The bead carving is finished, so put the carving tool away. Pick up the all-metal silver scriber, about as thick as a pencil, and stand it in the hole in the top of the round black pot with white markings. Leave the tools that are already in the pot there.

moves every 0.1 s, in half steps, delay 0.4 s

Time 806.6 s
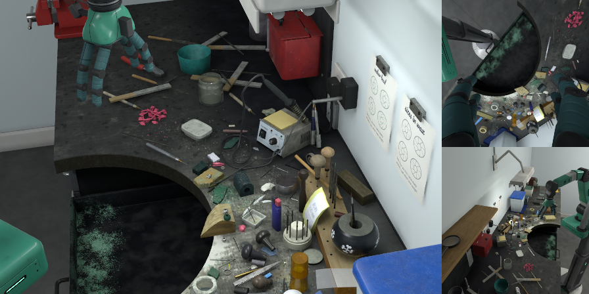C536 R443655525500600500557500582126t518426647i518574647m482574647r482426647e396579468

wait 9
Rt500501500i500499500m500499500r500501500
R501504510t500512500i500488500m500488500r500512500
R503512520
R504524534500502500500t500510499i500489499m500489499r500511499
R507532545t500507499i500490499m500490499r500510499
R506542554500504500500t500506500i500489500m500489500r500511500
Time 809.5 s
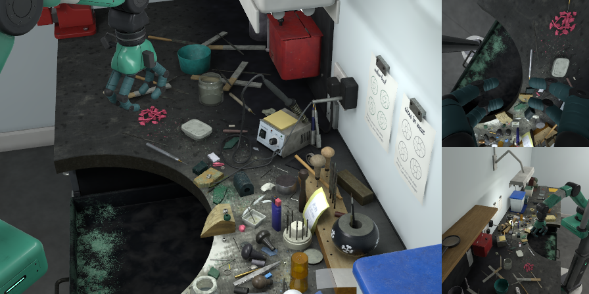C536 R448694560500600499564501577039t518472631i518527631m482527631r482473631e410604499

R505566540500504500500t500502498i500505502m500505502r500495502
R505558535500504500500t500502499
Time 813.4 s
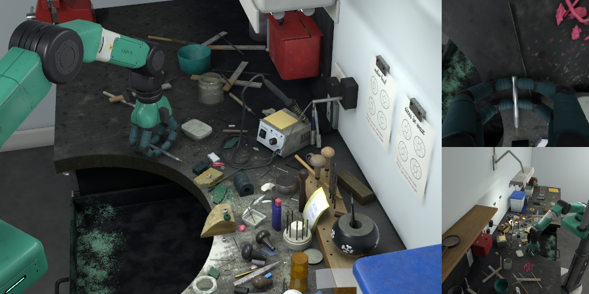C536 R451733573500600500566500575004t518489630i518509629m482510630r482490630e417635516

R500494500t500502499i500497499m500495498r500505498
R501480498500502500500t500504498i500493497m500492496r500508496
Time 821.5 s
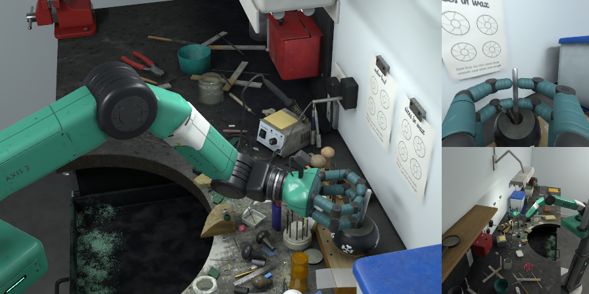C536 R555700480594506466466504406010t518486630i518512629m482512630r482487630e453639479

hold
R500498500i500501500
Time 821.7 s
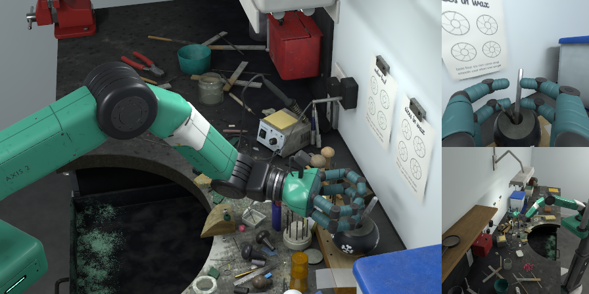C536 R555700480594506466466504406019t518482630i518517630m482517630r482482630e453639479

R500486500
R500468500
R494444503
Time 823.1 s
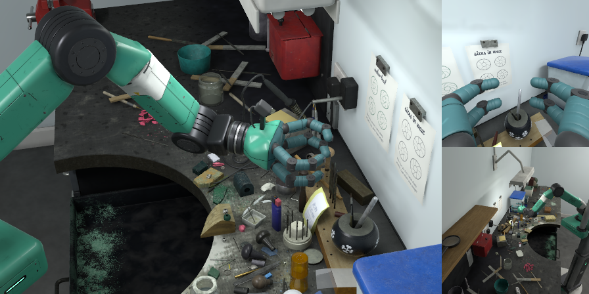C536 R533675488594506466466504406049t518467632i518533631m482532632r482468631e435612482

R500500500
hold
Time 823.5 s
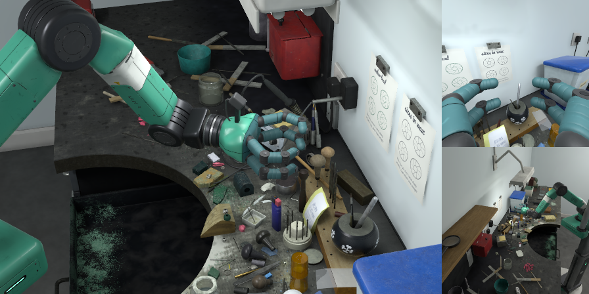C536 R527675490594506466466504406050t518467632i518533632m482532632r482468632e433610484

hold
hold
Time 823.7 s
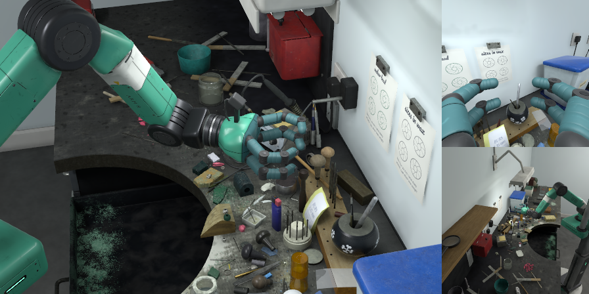C536 R527675490594506466466504406050t518467632i518533632m482532632r482468632e433610484

hold
hold
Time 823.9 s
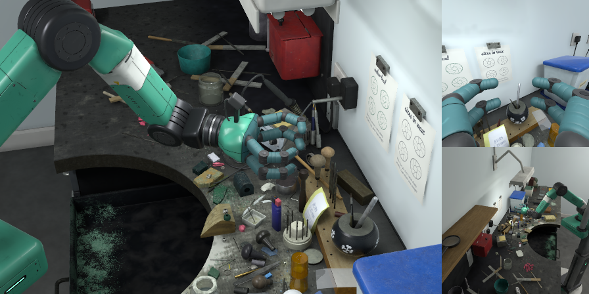C536 R527675490594506466466504406050t518467632i518533632m482532632r482468632e433610484

hold
hold
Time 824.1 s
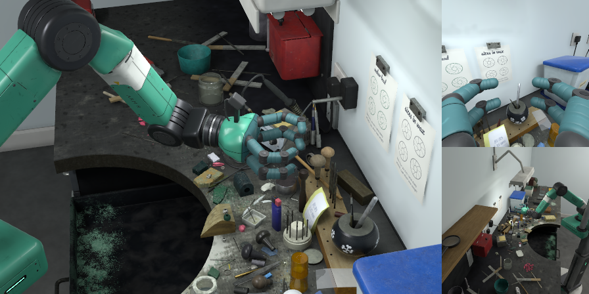C536 R527675490594506466466504406050t518467632i518533632m482532632r482468632e433610484

hold
hold
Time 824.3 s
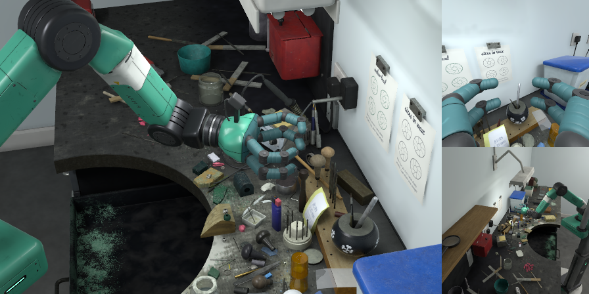C536 R527675490594506466466504406050t518467632i518533632m482532632r482468632e433610484

done
